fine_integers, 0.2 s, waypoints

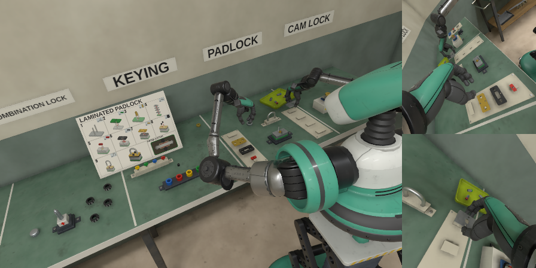R 688 -130 924, 0 -1 -100, 98 20 0, 31, tips 15 24 124, 24 70 125, 6 70 125, -10 41 57, -22 41 52. L 512 198 1020, 1 0 -100, -20 98 -1, 19, tips 15 -30 124, 24 -64 126, 6 -64 125, -10 -40 66, -22 -39 59. Camera -357 510 1701, 78 -9 -62, -22 -97 -13
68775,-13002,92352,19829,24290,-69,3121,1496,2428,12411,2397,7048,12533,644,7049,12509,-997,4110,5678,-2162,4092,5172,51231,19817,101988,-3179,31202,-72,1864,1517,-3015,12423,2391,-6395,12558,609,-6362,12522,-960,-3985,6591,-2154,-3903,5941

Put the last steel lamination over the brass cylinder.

66218,-10904,95319,19831,24306,-87,1644,1608,4014,12015,2321,6335,12395,594,6261,12222,-1034,4240,5603,-2154,4170,5097,51198,19825,101984,-3179,31201,-73,1866,1528,-3080,12427,2389,-6399,12557,607,-6427,12525,-963,-3982,6598,-2137,-3905,5948
